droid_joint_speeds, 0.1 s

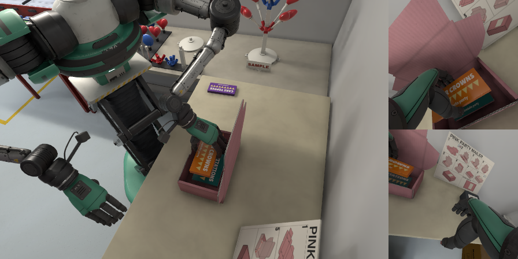R joints 103 90 -122 129 53 -39 48, 412 -274 152, 0 13 -99, 99 15 2, 73, tips 15 3 124, 21 91 125, 4 91 125, -13 91 122, -28 93 108. L joints 85 25 -106 104 43 -88 116, 470 48 109, 0 -1 -100, -88 -47 0, 65, tips 14 -6 125, 21 -86 125, 4 -86 125, -13 -86 122, -27 -82 110. Torso joints 311. Base. Camera 792 -209 773, -51 34 -79, 67 73 -11

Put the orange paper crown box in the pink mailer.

[0.00, 0.00, 0.00, 0.02, -0.02, -0.02, 0.02, 0.24, 0.000, 0.000, 0.000, 0.000, 0.000, 0.000, 0.000, 0.000, 0.000, 0.000, 0.000, 0.000, 0.000, 0.000, 0.000, -0.14, -0.02, -0.09, -0.15, -0.15, 0.15, 0.03, 0.48, 0.000, 0.000, 0.000, 0.000, 0.000, 0.000, 0.000, 0.000, 0.000, 0.000, 0.000, 0.000, 0.000, 0.000, 0.000, 0.000, 0.000, 0.000, 0.00]
